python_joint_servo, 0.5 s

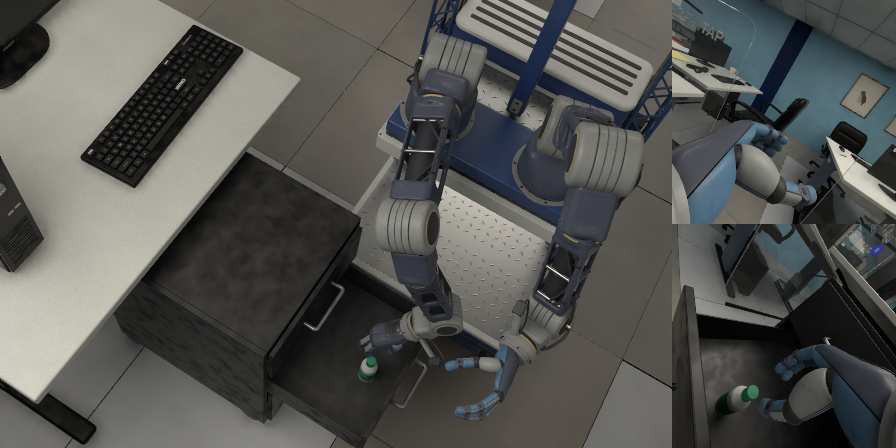R joints -13 88 25 96 72 -66 -2, 609 7 493, 7 -4 -100, 54 -84 7, 36, tips 12 15 104, 20 63 105, 5 63 105, -8 34 55. L joints 11 37 -8 126 -32 -72 97, 759 178 944, 65 -75 -15, -76 -65 -1, 62, tips 13 -2 104, 18 -76 105, 3 -76 106, -10 -77 102. Torso joints 450. Camera 1247 120 2233, -44 -19 -88, -52 85 8
right.servo_j([-0.231, 1.542, 0.428, 1.681, 1.265, -1.144, -0.029])
right.gripper.move(0.036)
right.move_thumb(0.012, 0.015, 0.104)
right.move_index(0.020, 0.063, 0.105)
right.move_middle(0.005, 0.063, 0.105)
right.move_ring(-0.008, 0.034, 0.055)
left.servo_j([0.195, 0.651, -0.141, 2.207, -0.551, -1.256, 1.698])
left.gripper.move(0.062)
left.move_thumb(0.013, -0.002, 0.104)
left.move_index(0.018, -0.076, 0.105)
left.move_middle(0.003, -0.076, 0.106)
left.move_ring(-0.010, -0.077, 0.102)
torso.move(0.450)

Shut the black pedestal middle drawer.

right.servo_j([-0.454, 1.564, 0.443, 1.699, 1.321, -1.332, -0.169])
right.move_thumb(0.012, 0.014, 0.104)
right.move_middle(0.005, 0.064, 0.105)
left.servo_j([0.195, 0.646, -0.142, 2.207, -0.552, -1.251, 1.701])
left.move_thumb(0.012, -0.002, 0.104)
left.move_index(0.018, -0.077, 0.105)
left.move_middle(0.003, -0.076, 0.105)
torso.move(0.448)
